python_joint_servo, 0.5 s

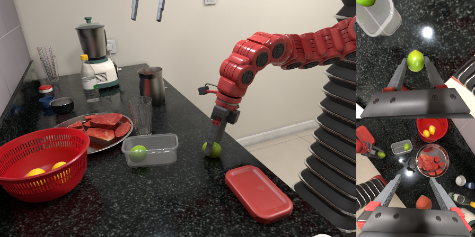R joints 69 31 -34 10 20 -37 141, 688 -236 380, 33 29 -90, 75 -66 6, 80. L joints 13 6 -28 23 -48 -30 115, 607 72 27, 30 -5 -95, -76 -61 -21, 46. Torso joints 861. Camera 917 691 462, -29 -85 -44, -93 35 -6
right.servo_j([1.211, 0.537, -0.598, 0.182, 0.358, -0.647, 2.460])
right.gripper.move(0.080)
left.servo_j([0.227, 0.100, -0.481, 0.393, -0.842, -0.528, 2.014])
left.gripper.move(0.046)
torso.move(0.861)

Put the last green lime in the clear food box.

right.servo_j([1.212, 0.537, -0.598, 0.182, 0.357, -0.647, 2.460])
left.servo_j([0.160, 0.110, -0.482, 0.417, -0.883, -0.552, 1.973])
left.gripper.move(0.043)
